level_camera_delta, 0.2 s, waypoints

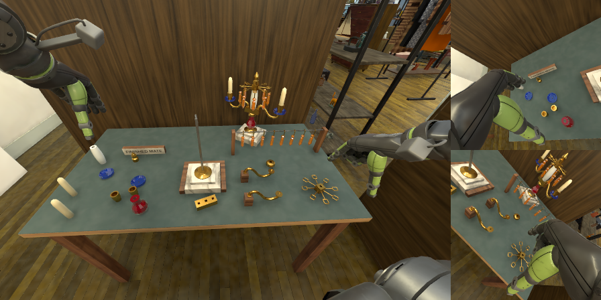R 306 320 284, 0 100 0, -33 0 95, 72, tips 15 -12 123, 16 105 124, 6 43 75, -10 40 66, -21 39 60. L -299 202 342, 0 100 0, 33 0 -94, 96, tips 15 12 123, 21 -106 124, 4 -106 125, -13 -107 122, -28 -104 102. Base. Head -19 41. Camera 573, 0 65 76, 100 0 0

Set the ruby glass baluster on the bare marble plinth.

R498499500500500500500t500500500i500500500m500500500r500500500l500500500 L498500499500500500500 B501502548
